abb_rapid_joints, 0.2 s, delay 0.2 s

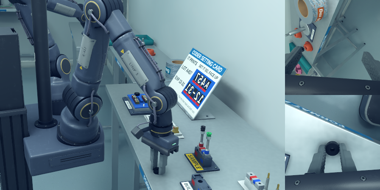R joints -8 6 -71 118 -5 43 -75, 207 -493 15, 0 0 -100, -28 96 0, 24. L joints 40 -27 18 127 -33 29 100, 348 408 209, 58 41 -71, -74 -11 -66, 110. Torso joints 479. Base. Camera -262 -1289 602, 42 83 -36, 90 -44 4
T_ROB_R: MoveAbsJ [-8.5,6.1,-71.2,117.5,-5.3,42.7,-74.8], vmax, fine, tool0;
T_ROB_R: g_MoveTo 23.9;
T_ROB_L: MoveAbsJ [39.7,-26.9,17.5,126.8,-33.2,29.0,100.2], vmax, fine, tool0;
T_ROB_L: g_MoveTo 110.0;
Set_torso [479.2];
Set_base [0.0,0.0,0.0];

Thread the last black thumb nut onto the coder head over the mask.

T_ROB_R: MoveAbsJ [-14.7,-0.6,-72.5,116.6,-15.3,47.2,-65.5], vmax, fine, tool0;
T_ROB_R: g_MoveTo 13.8;
